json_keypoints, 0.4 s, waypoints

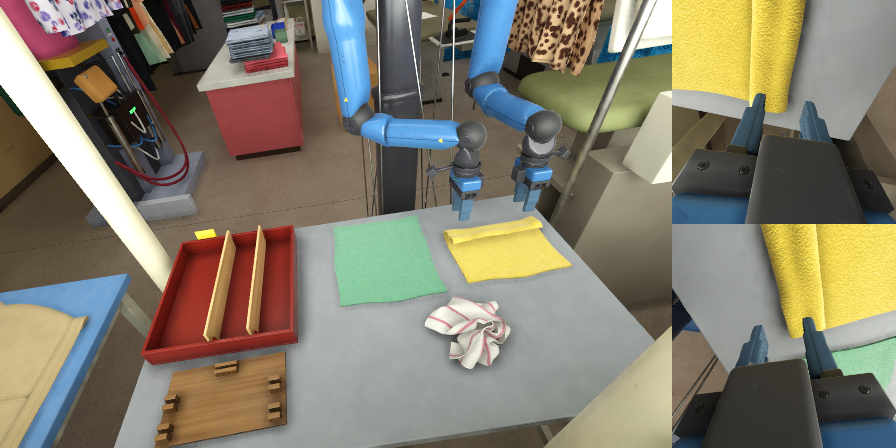R 349 4 76, 10 -2 -99, 98 -17 10, 41. L 379 182 77, 10 -1 -100, -98 16 -10, 41. Base. Camera 978 -448 708, -74 11 -66, 24 96 -12
{"right": {"points": [337.2, 7.0, 195.5, 319.1, 9.5, 73.1, 379.1, -0.6, 79.3]}, "left": {"points": [367.3, 184.2, 195.9, 349.2, 187.4, 73.5, 408.9, 177.5, 79.5]}, "base": [0.0, 0.0, 0.000]}

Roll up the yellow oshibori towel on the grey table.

{"right": {"points": [339.8, 3.3, 144.7, 331.5, 4.6, 21.2, 391.1, -3.5, 32.2]}, "left": {"points": [361.9, 181.9, 144.3, 353.7, 183.4, 20.8, 413.0, 175.5, 31.7]}, "base": [-0.3, -0.1, 0.001]}
